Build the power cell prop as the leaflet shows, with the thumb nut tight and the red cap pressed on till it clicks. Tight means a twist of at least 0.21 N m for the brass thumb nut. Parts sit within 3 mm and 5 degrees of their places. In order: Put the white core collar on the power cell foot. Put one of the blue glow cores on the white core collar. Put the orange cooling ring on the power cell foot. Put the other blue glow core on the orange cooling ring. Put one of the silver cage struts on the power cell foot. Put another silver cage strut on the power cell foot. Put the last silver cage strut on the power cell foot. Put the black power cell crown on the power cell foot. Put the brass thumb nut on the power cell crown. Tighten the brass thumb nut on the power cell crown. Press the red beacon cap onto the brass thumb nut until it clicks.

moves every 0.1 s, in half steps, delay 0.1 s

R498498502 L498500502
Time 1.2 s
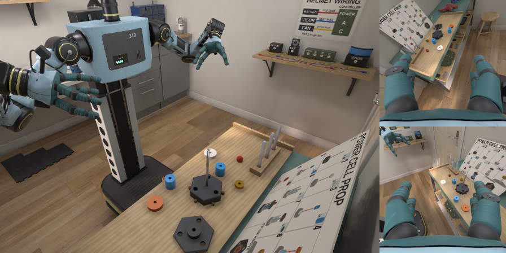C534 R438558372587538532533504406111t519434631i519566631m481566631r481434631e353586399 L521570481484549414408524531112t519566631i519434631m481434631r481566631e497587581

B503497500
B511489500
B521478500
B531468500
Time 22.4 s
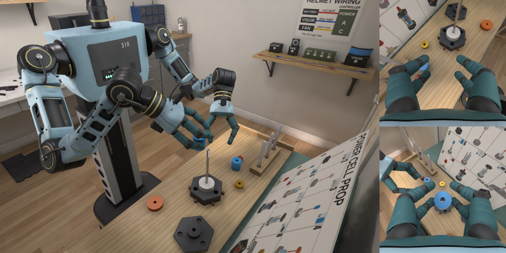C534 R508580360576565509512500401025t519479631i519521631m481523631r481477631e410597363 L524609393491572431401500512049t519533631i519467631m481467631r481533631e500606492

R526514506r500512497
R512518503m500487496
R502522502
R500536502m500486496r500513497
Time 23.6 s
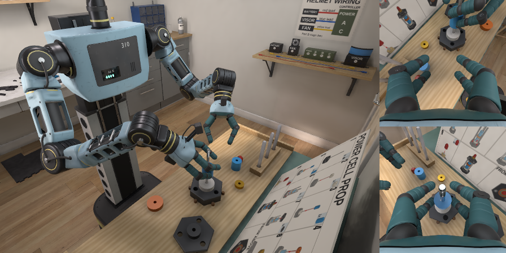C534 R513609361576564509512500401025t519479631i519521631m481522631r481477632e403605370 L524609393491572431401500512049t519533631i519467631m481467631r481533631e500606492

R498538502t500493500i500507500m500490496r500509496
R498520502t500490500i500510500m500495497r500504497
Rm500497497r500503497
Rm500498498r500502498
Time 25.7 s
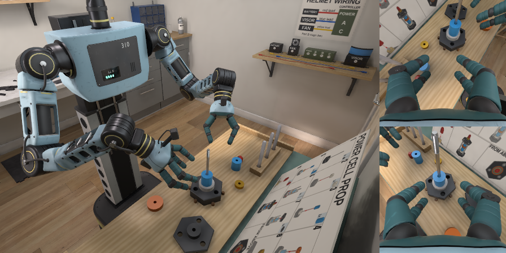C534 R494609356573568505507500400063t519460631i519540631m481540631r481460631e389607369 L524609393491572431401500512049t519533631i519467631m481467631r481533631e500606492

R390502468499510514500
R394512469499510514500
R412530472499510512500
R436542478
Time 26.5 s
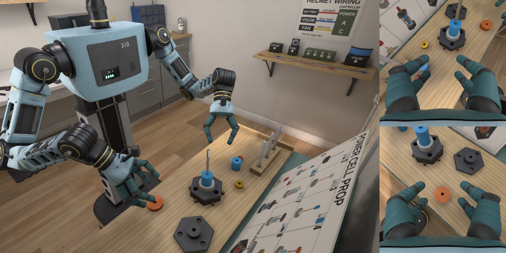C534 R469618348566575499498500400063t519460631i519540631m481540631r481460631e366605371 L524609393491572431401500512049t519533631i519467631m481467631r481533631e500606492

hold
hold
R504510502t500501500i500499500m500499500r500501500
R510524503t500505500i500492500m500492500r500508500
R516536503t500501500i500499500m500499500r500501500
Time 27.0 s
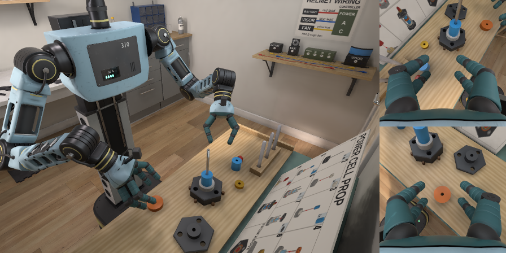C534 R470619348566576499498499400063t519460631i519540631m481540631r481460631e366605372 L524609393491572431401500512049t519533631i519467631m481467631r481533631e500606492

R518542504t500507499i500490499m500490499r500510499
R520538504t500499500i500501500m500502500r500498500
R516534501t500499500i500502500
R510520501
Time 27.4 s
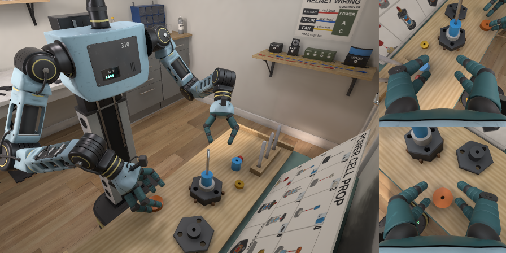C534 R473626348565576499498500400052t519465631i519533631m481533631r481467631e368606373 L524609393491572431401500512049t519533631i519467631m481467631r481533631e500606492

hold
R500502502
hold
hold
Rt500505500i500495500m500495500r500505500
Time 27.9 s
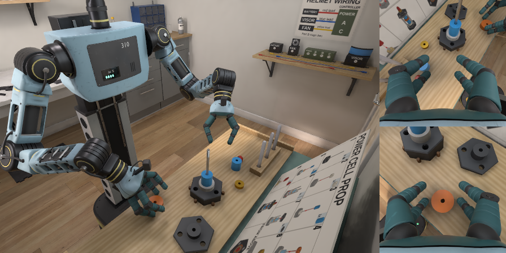C534 R475629348566576499498499400058t519463631i519537631m481537631r481463631e369607374 L524609393491572431401500512049t519533631i519467631m481467631r481533631e500606492

hold
Rt500505500i500495500m500495500
Rt500505500i500495500m500495500r500505500
Rt500505500i500495500m500495500r500505500
Rr500505500
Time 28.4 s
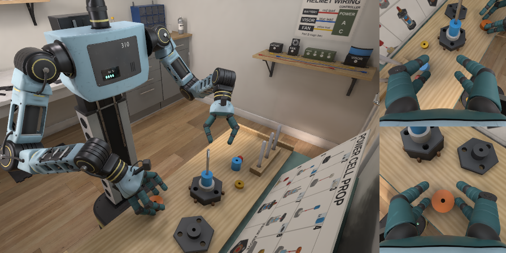C534 R475629348566576499498500400048t519468631i519532631m481532631r481466631e369607374 L524609393491572431401500512049t519533631i519467631m481467631r481533631e500606492

Rr500505500
Ri500498500m500498500r500502500
Rt500505499i500491498m500491498r500509498
Rt500510498i500484496m500484496r500517497
R500496500t500499500i500501500m500499500r500504500
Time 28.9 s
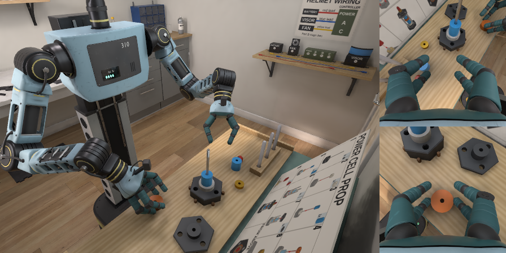C534 R475629348565576499498500400038t519473631i519527631m481528631r481468631e369607374 L524609393491572431401500512049t519533631i519467631m481467631r481533631e500606492

R500482502m500501500r500504500
R500462502i500509502r500505500
R504434504m500499500
R511410507r500505500
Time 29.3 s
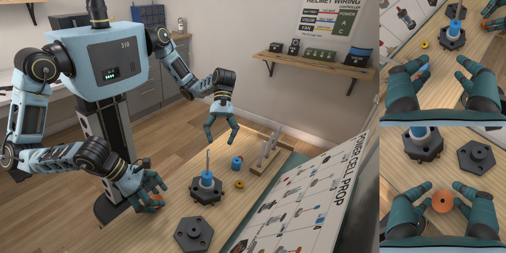C534 R475626348566576498498499400037t519473631i519526631m481530631r481470631e369607373 L524609393491572431401500512049t519533631i519467631m481467631r481533631e500606492

R521390512m500497500
R531382517502500500500r500505499
R540382524m500496499
R550384526m500495499
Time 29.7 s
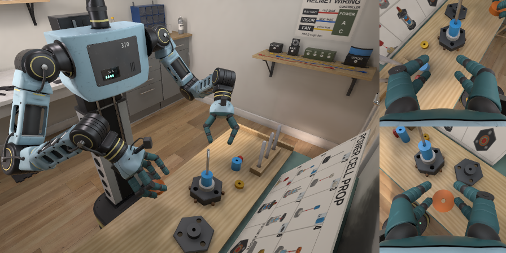C534 R478609350565576498498500400039t519472631i519528631m481531631r481471631e377605367 L524609393491572431401500512049t519533631i519467631m481467631r481533631e500606492

R562392531m500494499
R571400534
R581418535m500493499
R585438535r500505499
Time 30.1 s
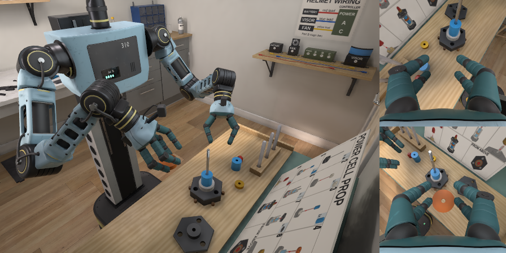C534 R488590354565576499498500400039t519472631i519528631m481531631r481471631e396599360 L524609393491572431401500512049t519533631i519467631m481467631r481533631e500606492

R576464531m500493499
R558484523m500492499
R533496513r500506499
hold
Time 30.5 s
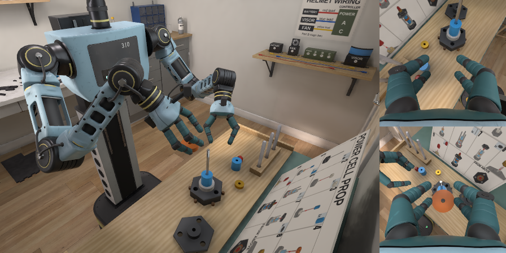C534 R502582360565576499498500400039t519472631i519528631m481530631r481471631e411593360 L524609393491572431401500512049t519533631i519467631m481467631r481533631e500606492

Rm500492499
hold
Rm500491499r500507499
R500500502
R512502501
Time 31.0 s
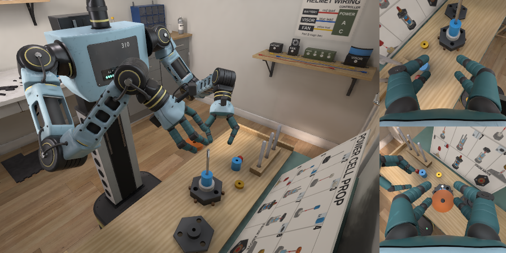C534 R504582360565576499498500400039t519472631i519528631m481529631r481471631e412593360 L524609393491572431401500512049t519533631i519467631m481467631r481533631e500606492

R526504502r500508499
R542506502m500491498
R548506502
R538510501r500509498
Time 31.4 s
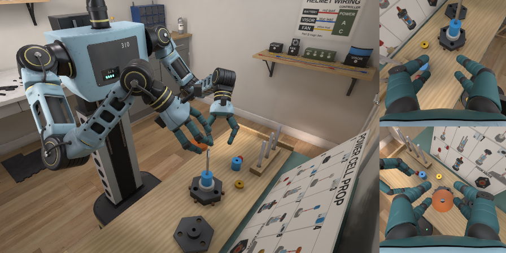C534 R508583360565576499498500400039t519472631i519528631m481529632r481470631e415592361 L524609393491572431401500512049t519533631i519467631m481467631r481533631e500606492

R522514502m500491498
R508520501r500510498
R500524500
R498536500r500510498
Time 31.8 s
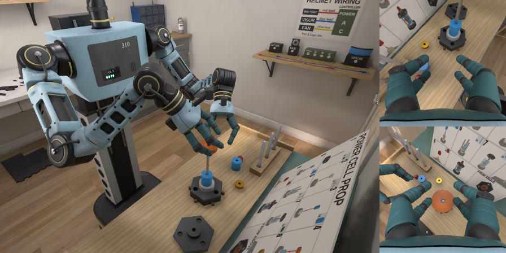C534 R513586360565576499498500400039t519472631i519528631m481529631r481470631e418592362 L524609393491572431401500512049t519533631i519467631m481467631r481533631e500606492

R498552502
R498572502m500490497r500511498
R498582502
R498580502
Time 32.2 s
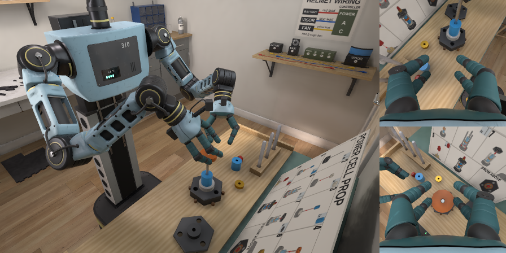C534 R513594360565576499498500400039t519472631i519528631m481529631r481471631e414595364 L524609393491572431401500512049t519533631i519467631m481467631r481533631e500606492

R498570502r500511498
R498552500r500512497
R498538500t500493500i500507500m500496499r500505498
Rt500490500i500510500m500501499r500501499
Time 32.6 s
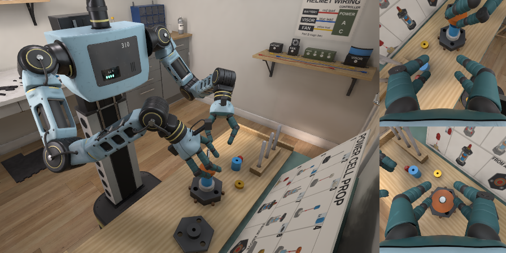C534 R513607360565576499498500400039t519472631i519528631m481529631r481471631e409600366 L524609393491572431401500512049t519533631i519467631m481467631r481533631e500606492

R498508502m500502499r500499499
Rm500502499r500497499
Rm500503500r500496500
Rm500504500r500495500
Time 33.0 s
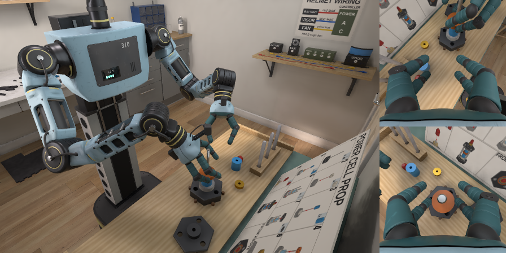C534 R513610360565576499498500400058t519463631i519537631m481532630r481469630e408601367 L524609393491572431401500512049t519533631i519467631m481467631r481533631e500606492

Rm500505501r500495501
Rr500496501
Rm500503501
Rr500498500
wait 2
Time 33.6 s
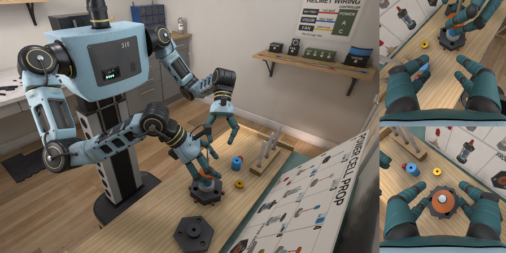C534 R513610360565576499498500400059t519462631i519537631m481537631r481463631e408601367 L524609393491572431401500512049t519533631i519467631m481467631r481533631e500606492

R482494500 L499502488
R464488497e473502488 L500504474
R439482481500496500500e452500478 L500512458
R425480461500494500500t500501500i500499500r500501500e438496471 L498520448
R424482431500490500500t500505500i500493499m500493499r500507499 L498526454
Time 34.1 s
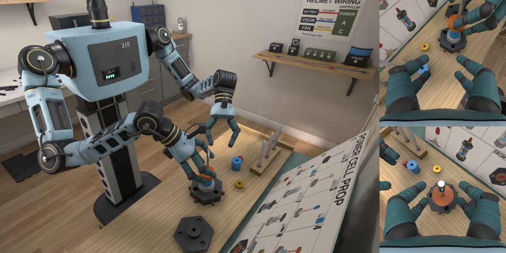C534 R508608360566576499499500400059t519462631i519537631m481538631r481462631e404601365 L524610390491572431401499512049t519533631i519467631m481467631r481533631e500606489

R434486408500488500500t500504500i500497500m500496500r500504500 L497526468
R451494389500488500500t500506500i500491499m500490499r500509499 L497518484
R466502381500488500500t500500501i500500501m500500501r500500501
R482512384500488500500t500499500m500501500
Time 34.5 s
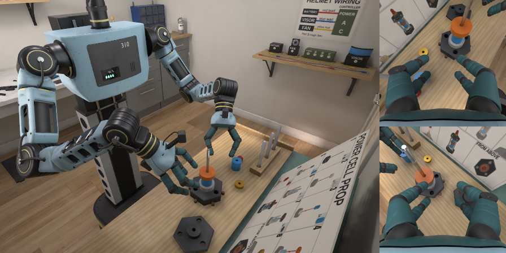C534 R497606345566575503505500400050t519467631i519533630m481533631r481467631e394599359 L524615383491572431401499513049t519533631i519467631m481467631r481533631e500605485

R491520393498490500500 L500500502
R497528419498494500500i500502500m500502500r500498500
R501528446
R502520474
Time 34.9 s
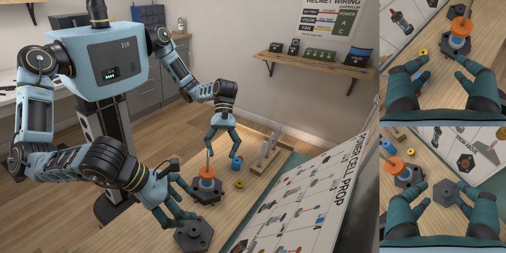C534 R495609326565575508512500401051t519466631i519533631m481533631r481467631e395594355 L524615382491572431401500512049t519533631i519467631m481467631r481533631e499605485

R501510492
hold
hold
hold
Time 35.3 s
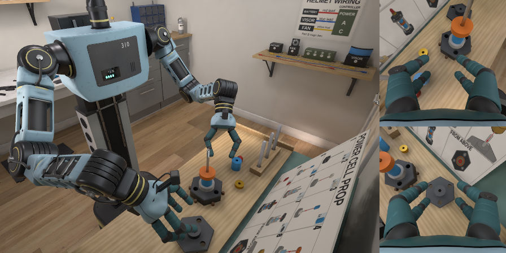C534 R495612323565575508512500401052t519466631i519534631m481534631r481466631e395594355 L524615382491572431401500512049t519533631i519467631m481467631r481533631e499605485

hold
L507496509
L519492516500496500500
L536486525500490500500
L547482532500484500500
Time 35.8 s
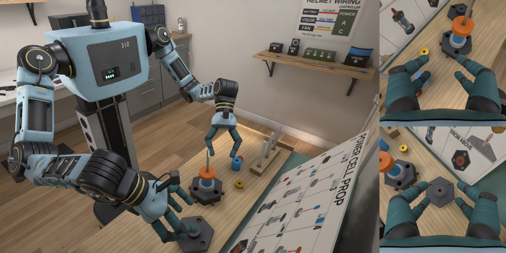C534 R495612323565575507512500401052t519466631i519534631m481534631r481466631e395594355 L525615383492572431401500512049t519533631i519467631m481467631r481533631e500605485

L555486533500482500500
L552496529500482498500
L539510517
L524518506500492500500
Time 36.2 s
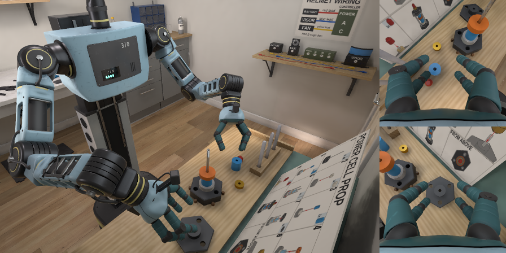C534 R495612323565575507512500401052t519466631i519534631m481534631r481466631e395594355 L534613388498572431400500502049t519533631i519467631m481467631r481533631e501604488

hold
L504508500
hold
hold
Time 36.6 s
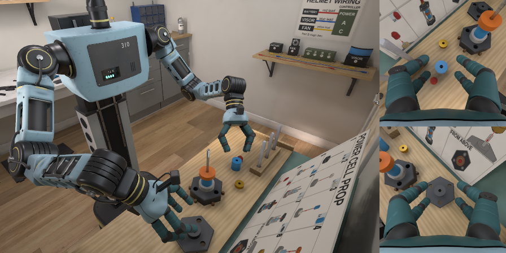C534 R495612323565575507512500401052t519466631i519534631m481534631r481466631e395594355 L538615389501572431400499499049t519533631i519467631m481467631r481533631e501605488

L498498502
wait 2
L501512494t500497500i500504500m500504500r500496500
L501524486t500492499i500511499m500512498r500488498
L502536480t500496499i500505499m500506499r500494499
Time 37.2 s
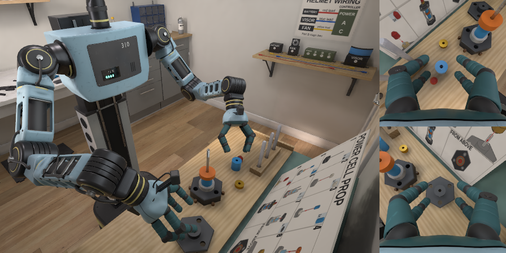C534 R495612323565575507512500401052t519466631i519534631m481534631r481466631e395594355 L538616389501572431400500499048t519532631i519468631m481467631r481532631e501605488

L502542478498500498500t500501500i500499500m500499500r500501500
L502542480r500505501
L501536484i500496501
L499522490
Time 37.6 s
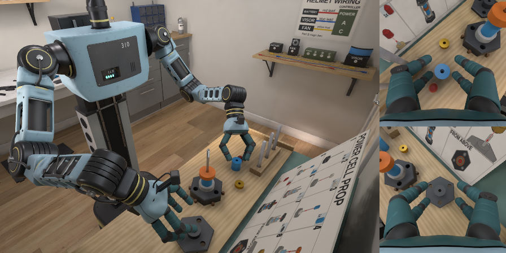C534 R495612323565575507512500401052t519466631i519534631m481534631r481466631e395594355 L538623385501572430400500499042t519530631i519471630m481471631r481528631e500605486

L498510496500500500500
hold
hold
hold
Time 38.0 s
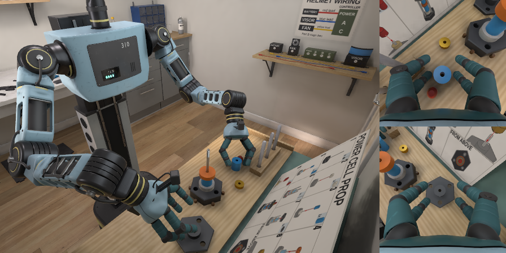C534 R495612323565575507512500401052t519466631i519534631m481534631r481466631e395594355 L538626383501572430400500499045t519530631i519470631m481470631r481530631e499606485

L500498504
Lt500495500i500505500m500505500r500495500
hold
L500498504i500505500m500505500r500495500
Lt500495500i500505500m500505500r500495500
Lt500495500i500505500m500505500r500495500
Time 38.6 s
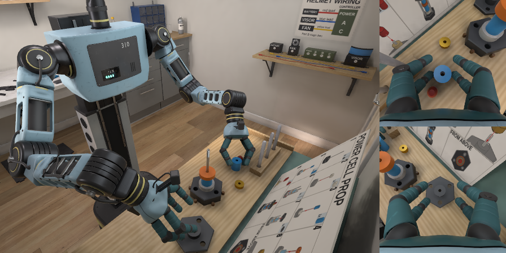C534 R495612323565575507512500401052t519466631i519534631m481534631r481466631e395594355 L538626383501572430400500499035t519526631i519474631m481474631r481525631e499606485

Lt500499500i500502500m500502500r500497500
Lt500496499i500509498m500509498r500490498
Lt500491497i500516495m500517495r500482494
Lt500487495i500521491m500523491r500477490
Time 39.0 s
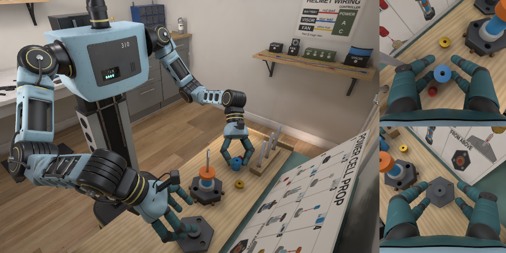C534 R495612323565575507512500401052t519466631i519534631m481534631r481466631e395594355 L538626384501572430400500499024t519521630i519480630m481477631r481522631e499606485

Lt500502501i500496501m500502500r500499500
L498496502i500489504
L498482502
L496464502m500504499
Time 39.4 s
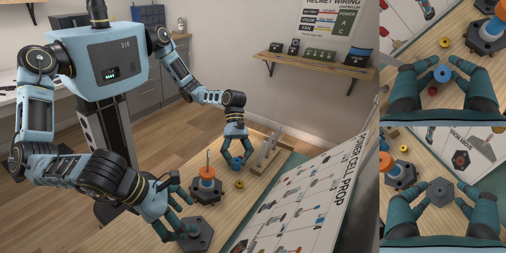C534 R495612323565575507512500401052t519466631i519534631m481534631r481466631e395594355 L538625384501572430400500499020t519519630i519483630m481476632r481523632e499606485

L492434499r500497500
L484410495500502500500r500496499
L475390490500504500500m500505499
L463382487500506500500r500495498
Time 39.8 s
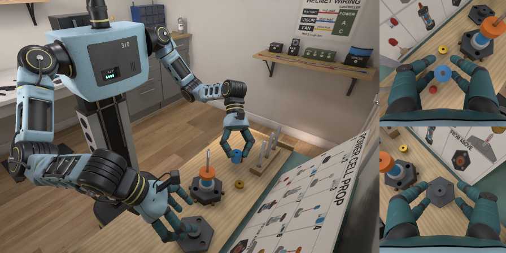C534 R495612323565575507512500401052t519466631i519534631m481534631r481466631e395594355 L537614383501572430400500499025t519521631i519480631m481477631r481523632e501604484

L453382482500506500500
L444386477500506500500m500505499r500495498
L434394468500506500500m500506499r500494499
L429402462500506500500
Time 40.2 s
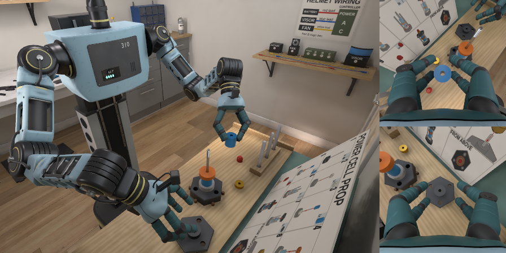C534 R495612323565575507512500401052t519466631i519534631m481534631r481466631e395594355 L529594379499572430400501502025t519521631i519479631m481477631r481523631e505599477

L424418453m500507499r500494499
L422438449500504502500r500493499e499466440
L434464454
L449484463m500507498
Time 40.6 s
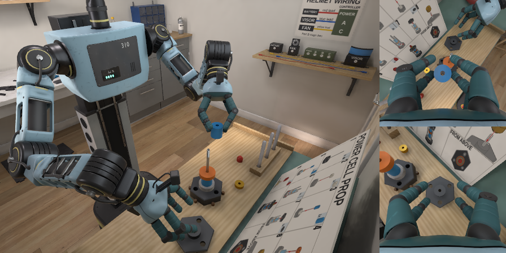C534 R495612323565575507512500401052t519466631i519534631m481534631r481466631e395594355 L516581371497572431400500505025t519521631i519479631m481477632r481523632e506593466

L472494479m500508498r500492498
hold
hold
Lm500508497
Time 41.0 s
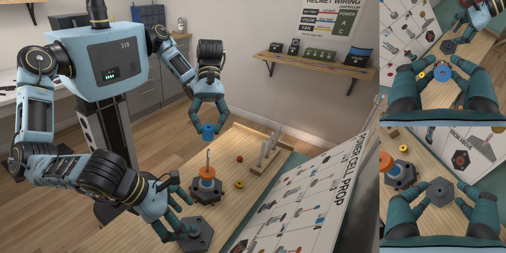C534 R495612323565575507512500401052t519466631i519534631m481534631r481466631e395594355 L511579367496572431400500505025t519521631i519479631m481477632r481523632e504591461

Lm500509497r500491497
L498500500
L499502486
L498504472r500491497
L499506460m500510497
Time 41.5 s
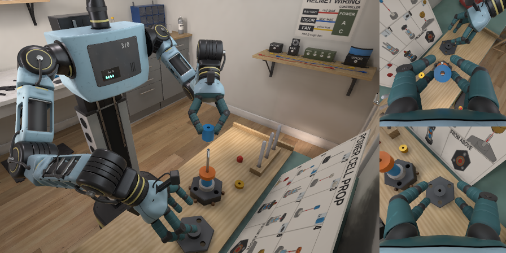C534 R495612323565575507512500401052t519466631i519534631m481534631r481466631e395594355 L511580366496572431400500505025t519521631i519479631m481478631r481522631e504591461

L497510460r500490497
L499514470
L499520486
L500526498m500511497
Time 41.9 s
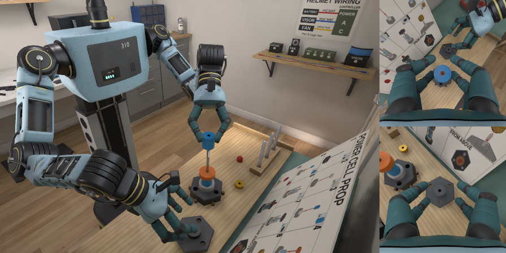C534 R495612323565575507512500401052t519466631i519534631m481534631r481466631e395594355 L511581359496572431400500506025t519521631i519479631m481478631r481522631e503589457

L500534502r500489497
L500552502
L500572504m500511496
L500580504
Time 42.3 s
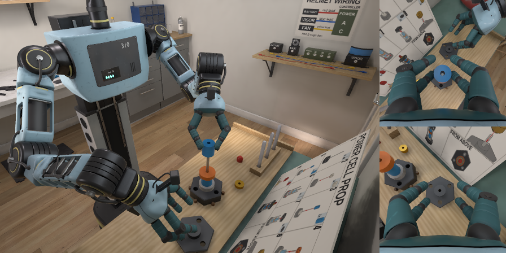C534 R495612323565575507512500401052t519466631i519534631m481534631r481466631e395594355 L511588358496572431400500505025t519521631i519479631m481478631r481522631e502591459

L500576504m500512496r500488497
L500558504
L500542504t500507500i500493500m500505497r500495498
L500522504t500510500i500490500m500501498r500499498
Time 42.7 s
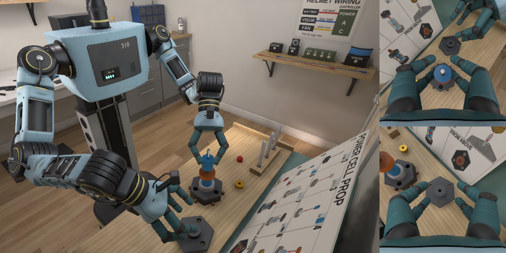C534 R495612323565575507512500401052t519466631i519534631m481534631r481466631e395594355 L511601358496572431400500505025t519521631i519479631m481478631r481522631e499597463

Lm500499498r500501498
Lt500504500m500498499r500502499
Lm500498500r500502500
Lm500497500r500504500
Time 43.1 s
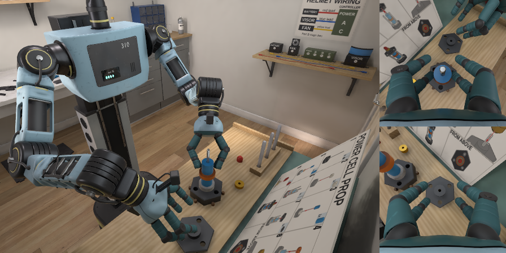C534 R495612323565575507512500401052t519466631i519534631m481534631r481466631e395594355 L511604358496572431400500505044t519530631i519470631m481476629r481524630e498598464

Lm500495501r500505501
Lm500495501r500505501
hold
Lm500498501
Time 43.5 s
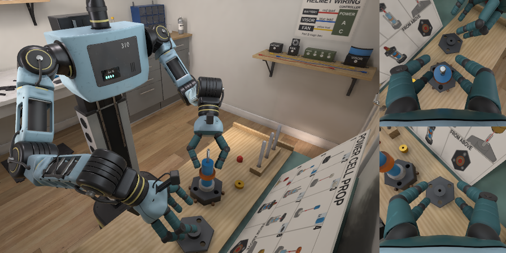C534 R495612323565575507512500401052t519466631i519534631m481534631r481466631e395594355 L511604358496572431400500505045t519530631i519470631m481472630r481528631e498598464

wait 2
L500494518
L503488536498502500500t500495500i500505500m500505500r500495500
L519478562496506500500
L537474579494508501500t500495500i500505500m500505500
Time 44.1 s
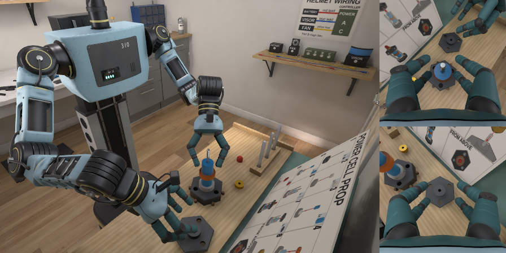C534 R495612323565575508512500401052t519466631i519534631m481534631r481466631e395594355 L511603361496572430400500505043t519530631i519470631m481470631r481529631e499599466

L565472586492512501500t500495500i500505500m500505500r500495500
L585474584492514501500t500498499i500504499m500504499r500496499
L602474575490516501500t500493498i500511497m500511497r500489497
L611476568490516503500t500498500i500504499m500504499r500496499
